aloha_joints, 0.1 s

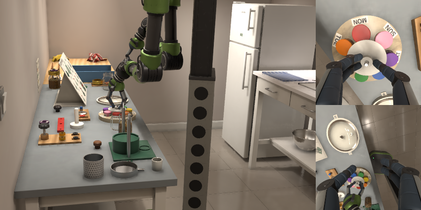R joints 59 -16 139 38 -103 127, 277 -417 262, 0 0 -100, -98 -18 0, 56, tips 0 -37 145, 12 36 147, -12 36 146. L joints -63 6 84 -34 -68 -118, 339 -163 68, 0 0 -100, 99 -14 0, 23, tips 0 19 145, 12 -21 147, -12 -22 147. Torso joints 811. Base. Camera -129 1826 665, 12 -95 -28, -99 -13 3
[-1.103, 0.101, 1.458, -0.602, -1.182, -2.056, 0.19, 0.000, 0.019, 0.145, 0.012, -0.021, 0.147, -0.012, -0.022, 0.147, 1.027, -0.271, 2.419, 0.665, -1.799, 2.209, 0.44, 0.000, -0.037, 0.145, 0.012, 0.036, 0.147, -0.012, 0.036, 0.146, 0.811, 0.000, 0.000, 0.000]

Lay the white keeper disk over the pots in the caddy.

[-1.103, 0.101, 1.458, -0.602, -1.182, -2.056, 0.29, 0.000, 0.026, 0.145, 0.012, -0.027, 0.147, -0.012, -0.028, 0.147, 1.027, -0.271, 2.419, 0.665, -1.799, 2.209, 0.44, 0.000, -0.036, 0.146, 0.012, 0.036, 0.147, -0.012, 0.036, 0.147, 0.811, 0.000, 0.000, 0.000]
